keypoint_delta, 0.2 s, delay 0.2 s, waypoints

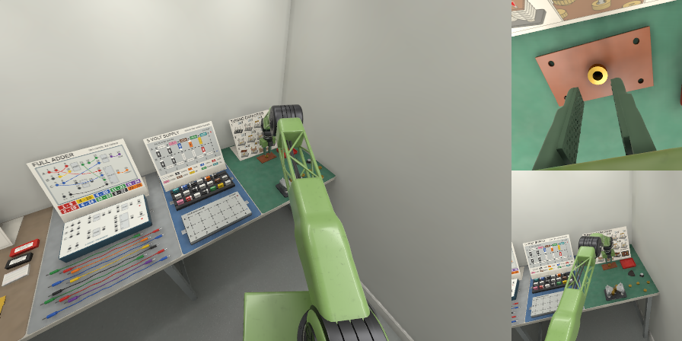R 83 877 1102, 0 100 0, 84 0 55, 32. Base. Head -1 44. Camera 919, 0 69 72, 100 0 0

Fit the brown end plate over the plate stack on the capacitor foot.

R499507504501500502501499502 B500500500 E499500
